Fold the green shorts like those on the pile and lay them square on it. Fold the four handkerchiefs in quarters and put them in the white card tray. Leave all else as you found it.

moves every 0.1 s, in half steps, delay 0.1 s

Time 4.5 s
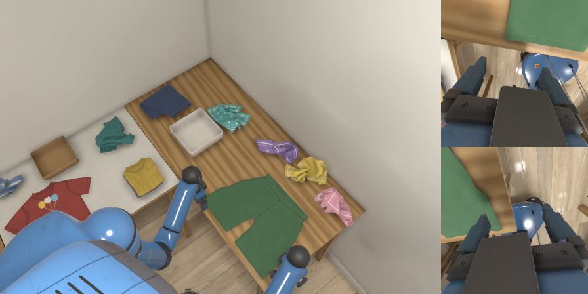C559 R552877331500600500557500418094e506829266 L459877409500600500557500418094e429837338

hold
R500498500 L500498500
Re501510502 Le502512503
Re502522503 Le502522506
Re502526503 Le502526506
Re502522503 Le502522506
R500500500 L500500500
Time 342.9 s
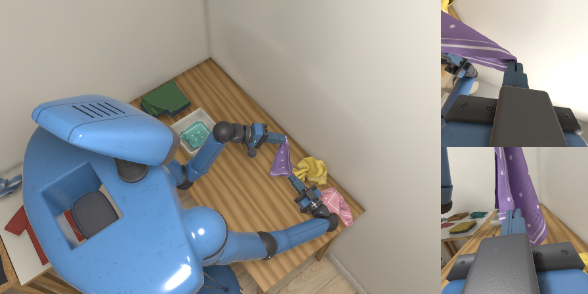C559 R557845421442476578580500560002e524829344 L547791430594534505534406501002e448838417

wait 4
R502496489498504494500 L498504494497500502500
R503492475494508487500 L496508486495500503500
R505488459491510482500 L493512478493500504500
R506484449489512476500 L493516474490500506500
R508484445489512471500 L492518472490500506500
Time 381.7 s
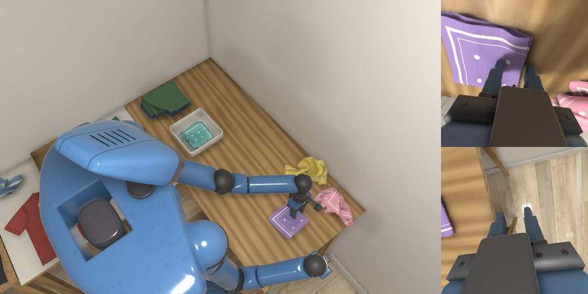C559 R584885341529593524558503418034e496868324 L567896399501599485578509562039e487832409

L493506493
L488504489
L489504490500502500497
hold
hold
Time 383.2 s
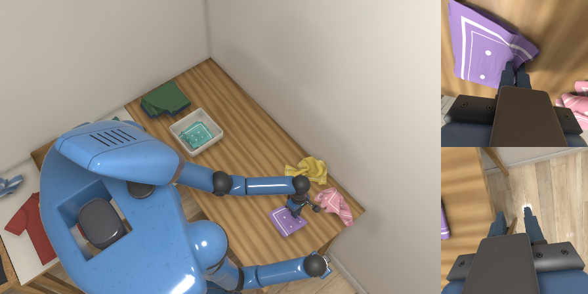C559 R584885341529593524558503418034e496868324 L566896397501599484579509561008e485835408

L495508496
L492508495
L492508495
hold
hold
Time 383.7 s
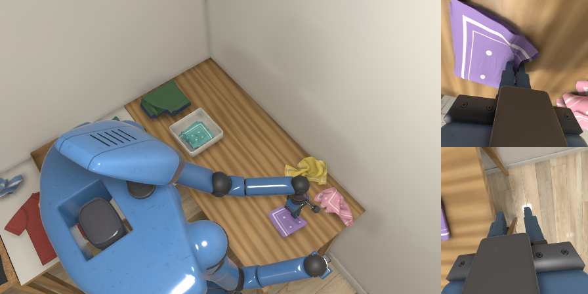C559 R584886341529593524558503418034e496868324 L565896397502599484579509561007e484836408

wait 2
R500496500 L496504498
R500484500e500486500 L496492498e499486498
R500470500e500468500 L497476499501500502500e500468500
R500456500e500458500 L498460501e500458500
R498448501e504458500 L498448501e500458500
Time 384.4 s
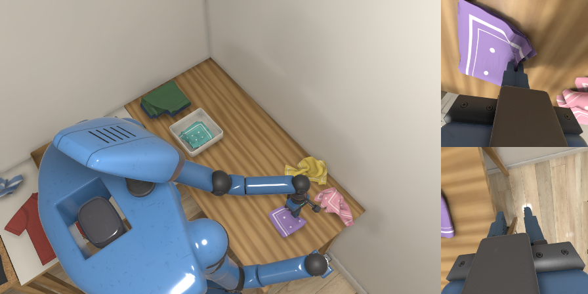C559 R584881341529593524558503418034e496864324 L565892397501599484578509561003e484833408

R500450500e504458500 L497448499e500460500
R500458500e500458500 L500458500e500460500
R500462500e500460500 L500462500500500500490e500458500
R500460500e500460500 L500458500e500460500
R500460500e500460500 L500460500e500460500
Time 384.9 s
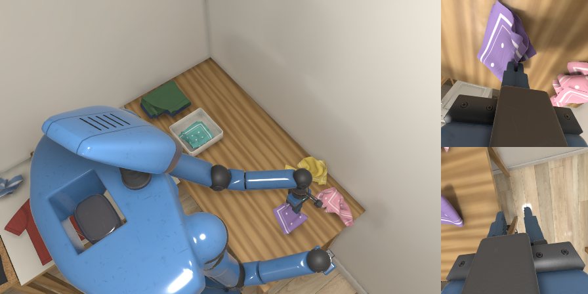C559 R584868341529593524558503418034e497853324 L565879397501599484578509561003e484821408

R500462500e498460501 L500464500e500460500
R500472500e494462499 L500472500e500460500
R500486500e493476500 L500484500e500474500
hold
hold
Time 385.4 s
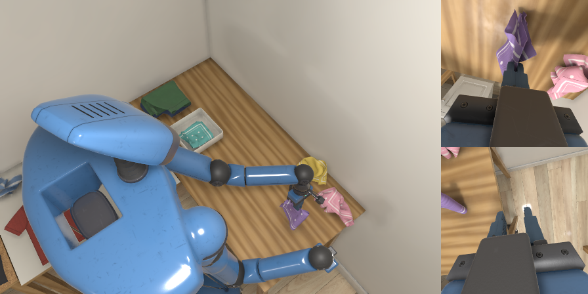C559 R584861341529593524558503418034e496843324 L565872397501599484578509561003e484811408

hold
hold
hold
hold
L494496499502500499500
L491494496504500500500
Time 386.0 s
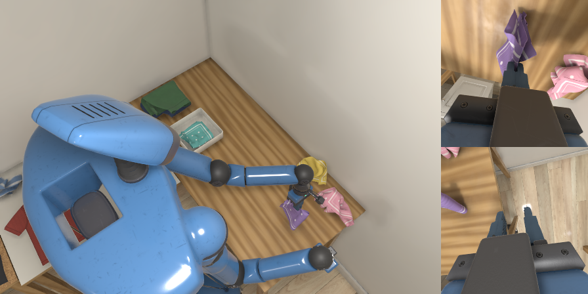C559 R584861341529593524558503418034e496843324 L565872397501599485578509561003e484811408

L484490494509502499500
L480488491511502498500
L479490492512502497500
L480490494514504496500
L480492494515504498500
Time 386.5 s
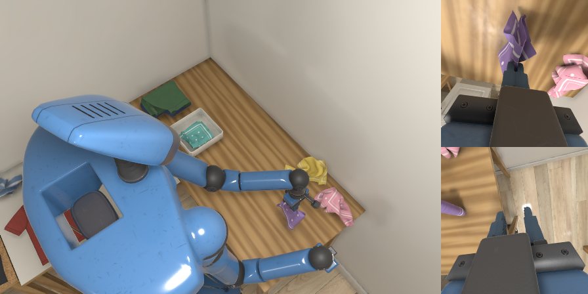C559 R584861341529593524558503418034e496843324 L559869395504600495580500560003e478818404

L481494493515502498500
L485494495511502498500
L489494498508502497500
L494496499
L497500499
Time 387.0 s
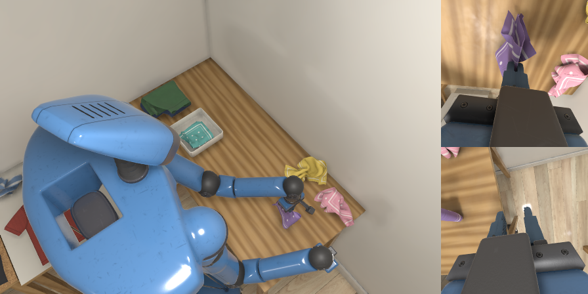C559 R584861341529593524558503418034e496843324 L556868393506600504581493558003e474821402

hold
hold
hold
hold
hold
hold
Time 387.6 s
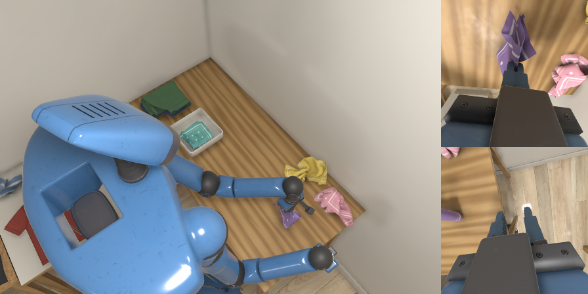C559 R584861341529593524558503418034e496843324 L556868393506600504581493558003e474822402

L494492513502500499500
L485484529
L477478546502500496500
L471472559504498495500
L467470564
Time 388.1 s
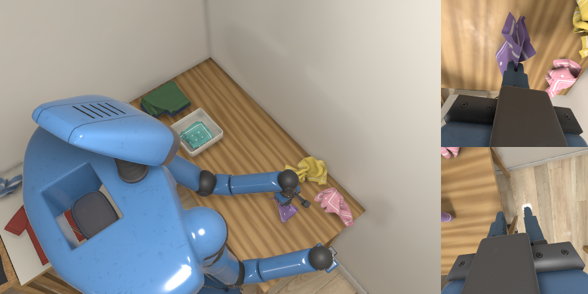C559 R585861341529593524558503418034e496843324 L552864401508599506581490558003e471825404

L467470564503498498500
L468472565504500495500
L467474568506500494500
L466482576506500494500
L464488585506500494500
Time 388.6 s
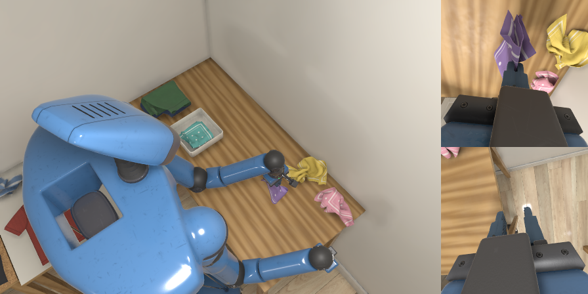C559 R584861341529593524558503418034e496843324 L543857420513599509579484559003e463830411

L461490588507500493500
L461490591509500492500
L461490591506498491500
L461490588506498491500
L461488588507500493500
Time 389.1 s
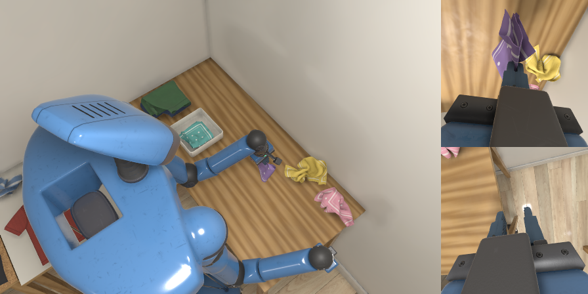C559 R584861341529593524558503418034e496843324 L532854445521597515577475558003e453835419

L461488588507500493500
L461490588506500491500
L461492588506500491500
L459492588507500493500
L455498586506500494500
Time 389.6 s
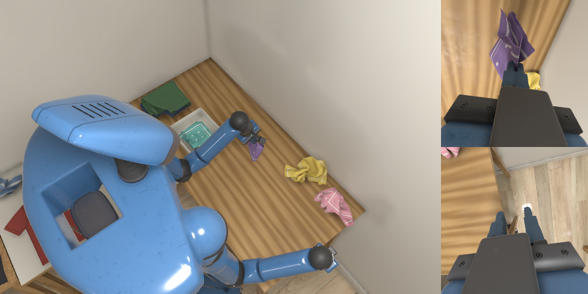C559 R584861341529593524558503418034e496843324 L521851470528594520575465556003e445838425

L455500586506500494500
L455498586506500494500
L455498586506500494500
L455498586506500494500
L455498586506498494500
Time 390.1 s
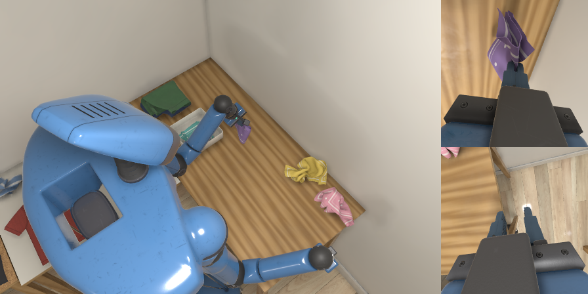C559 R584861341529593524558503418034e496843324 L508851494533591524573459554003e439838432

L455500586506498494500
L454502581506500494500
L456502576506500494500
L458506565507500493500
L461512554506500491500
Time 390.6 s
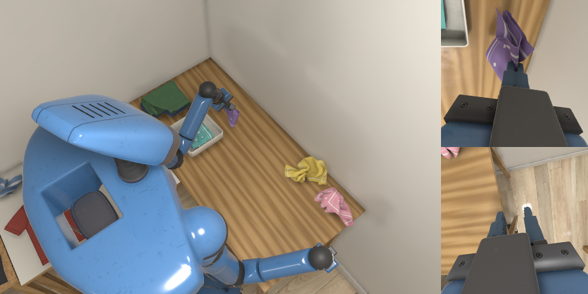C559 R584861341529593524558503418034e496843324 L496851517539588529570452552003e435837440

L460516549506500491500
L461516546507500493500
L462518534506500494500
L462518519505500492500
L464522499506500491500
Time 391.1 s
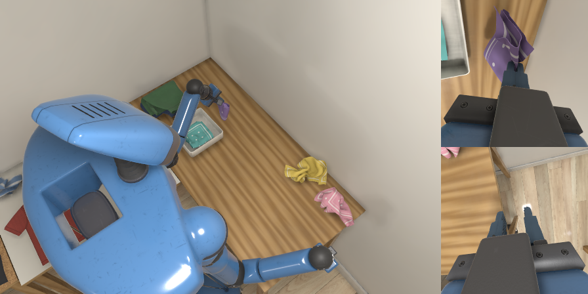C559 R584861341529593524558503418034e496843324 L485856529545583533567444549003e429837442

L465524482507498493500
L466524477507498493500
L466524477505500492500
L467526478505500492500
L470528479505500492500
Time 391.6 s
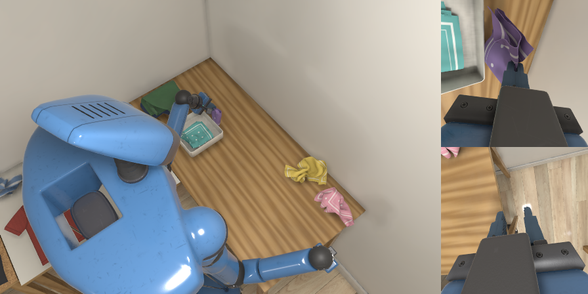C559 R584861341529593524558503418034e496843324 L475863524551577538562437546003e421842431

L473528479506500494500
L474528481506500494500
L475526480505500492500
L474524481505500492500
L474522481504500495500
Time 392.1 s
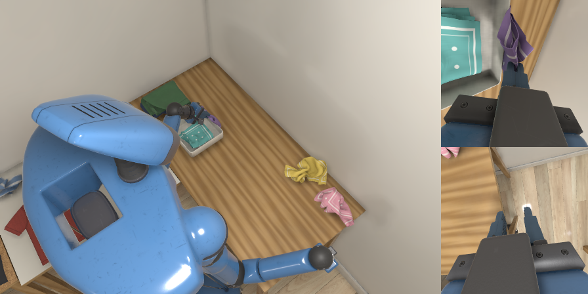C559 R584861341529593524558503418034e496843324 L468871518556572542557430543003e416844419

L473518479503500498500
L473514479
L473512479502500499500
L478510483
L483508487
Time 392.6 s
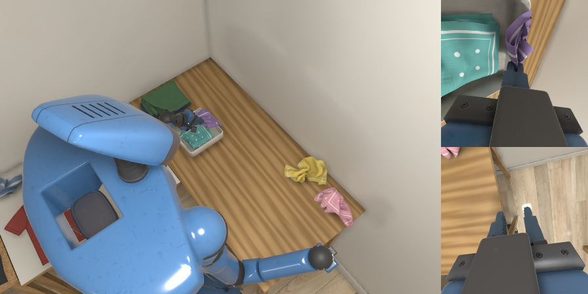C559 R584861341529593524558503418034e496843324 L460876512557569543556428541003e414845409

hold
L497500499499500498500
L500500500
hold
hold
L494500494
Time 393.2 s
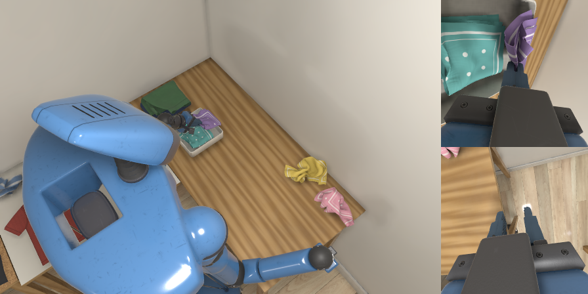C559 R584861341529593524558503418034e496843324 L459876512558569543556428542003e414845408

L489504490
L484506486
L478508483501500502500
L475508480499500503500
L475510480
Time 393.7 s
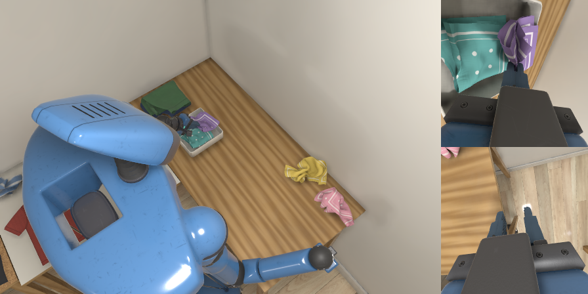C559 R584861341529593524558503418034e496843324 L455877509557569543556428541003e413844404

L478514483496500505500
L479518482492500510500
L478520483490500514500
L479524485490500514500
L484522489490500514500
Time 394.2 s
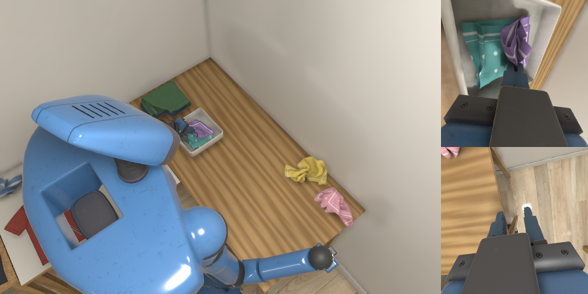C559 R584861341529593524558503418034e496843324 L449882504552576539561435545003e413844401

L487518491488500515500
L490518492488500515500
L490518492490500514500
L491512494493500511500
L492508495494500509500
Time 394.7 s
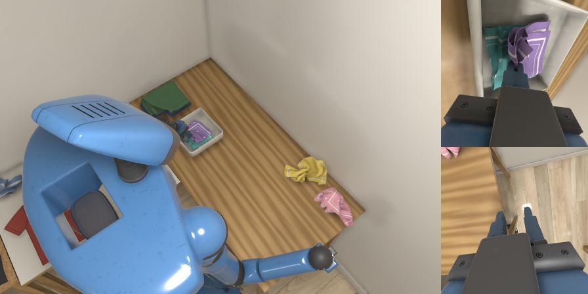C559 R584861341529593524558503418034e496843324 L445888501541586530569449551003e413844404

L496504498496500505500
hold
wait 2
L500500500500500500527
hold
hold
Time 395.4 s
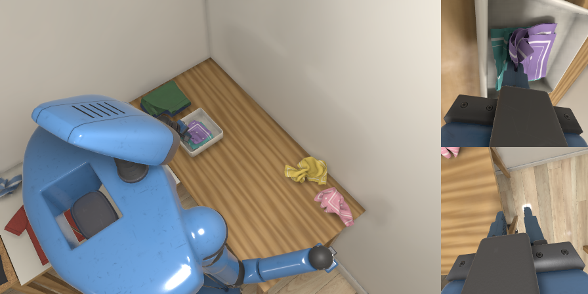C559 R584861341529593524558503418034e496843324 L444889501538588528571453553003e413844405

hold
hold
hold
hold
L499498498498500504500
L496498498494500509500
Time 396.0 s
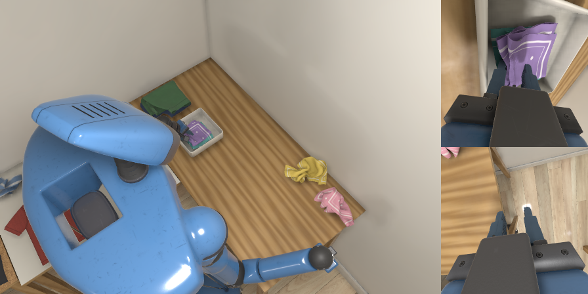C559 R584861341529593524558503418034e496843324 L444889501538588528571453553030e413844405

L496498498490500511500
L495496496490500511500
L492488495494500509500
L492480495495500508500
L495472496497500507500
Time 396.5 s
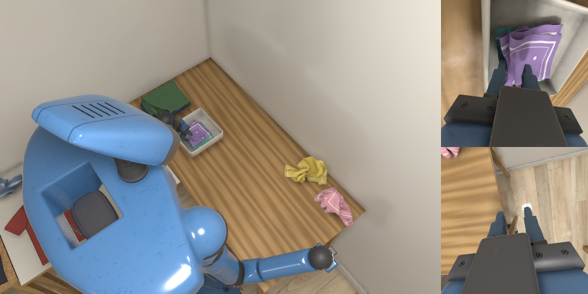C559 R584861341529593524558503418034e496843324 L443887500530593522574463555030e414845408

L499464498496500505500
L503456501
L506454501498500504500
L506472501
hold
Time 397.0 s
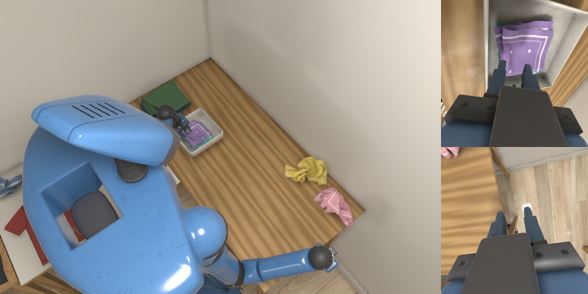C559 R584861341529593524558503418034e496843324 L443877499525595520576468557030e414845412

hold
hold
L513490499501508502510
L530480495502516503500
L550470492503524505500
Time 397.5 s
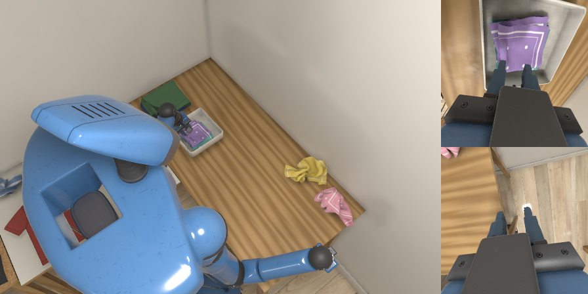C559 R584861341529593524558503418034e496843324 L445875499525595519579469553030e415844414

L564466488506532506500
L573468484507536507500
L580476480507536507500
L585486474508534505500
L589494469508534505500
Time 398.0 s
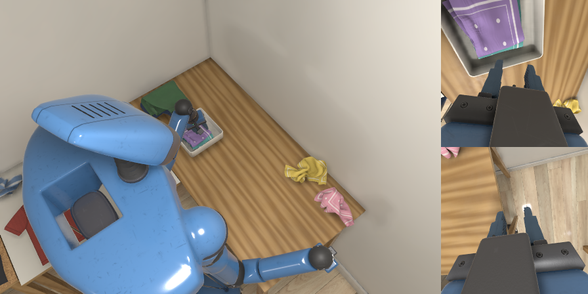C559 R584861341529593524558503418034e496843324 L465867495524596517593472524040e418844419

L591496468508536505500
L591496468508536505500
L591496468508534505500
L591496468508534505500
L591496468508536505500
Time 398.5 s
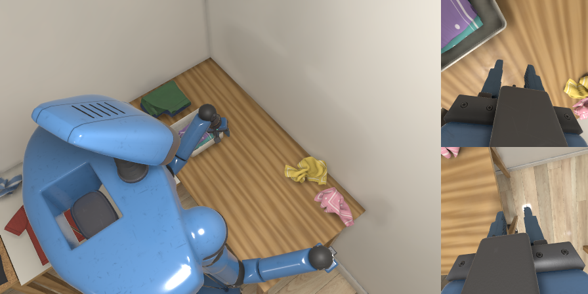C559 R584861341529593524558503418034e496843324 L490866486524596517597477490040e425843423

L591496468508536505500
L591494468509534504500
L590496466508534505500
L588500468508536505500
L587506466508536505500
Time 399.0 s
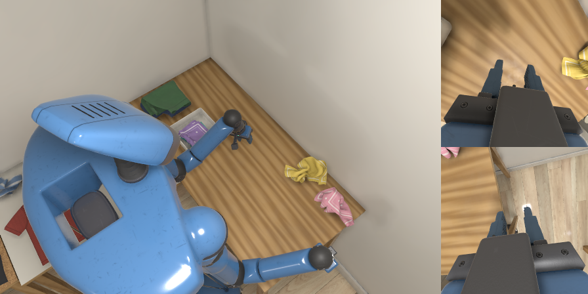C559 R584861341529593524558503418034e496843324 L516865477524596516588485456040e438840426

L585516462508534505500
L583526459508532505500
L580530458508532505500
L580532458508532505500
L581532460508532505500
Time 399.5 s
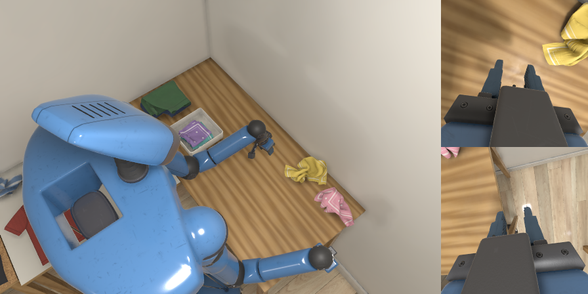C559 R584861341529593524558503418034e496843324 L542873465524596515568495427040e456833426

L579530460508532505500
L564524466505526504500
L545516478504518502500
L522508491
L505502497500502500500
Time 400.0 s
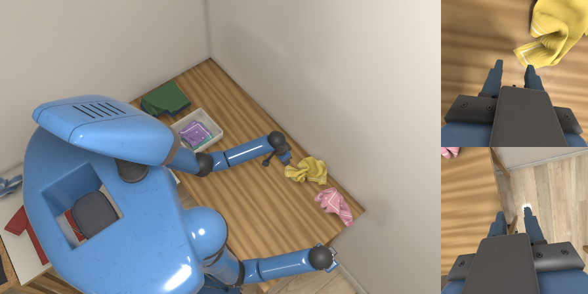C559 R585861341529593524558503418034e496843324 L558879457524596515551501414040e467826425

hold
hold
hold
hold
L503498501497500502500
L507496503494502506500
